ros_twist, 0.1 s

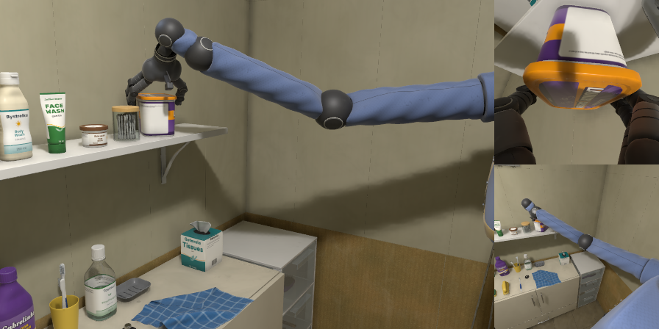R 1096 181 624, 59 -39 -71, 56 83 1, 122, tips 0 -73 176, 15 71 178, -15 71 178. Camera 170 1171 717, 50 -84 -22, -86 -52 2

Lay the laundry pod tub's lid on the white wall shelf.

twist: {linear: {x: 0.004, y: -0.005, z: 0.045}, angular: {x: 0.27, y: 0.39, z: 0.00}}
gripper: {position: 0.122}
thumb: {thumb_x: 0.000, thumb_y: 0.000, thumb_z: 0.000}
index: {index_x: 0.000, index_y: 0.000, index_z: 0.000}
middle: {middle_x: 0.000, middle_y: 0.000, middle_z: 0.000}
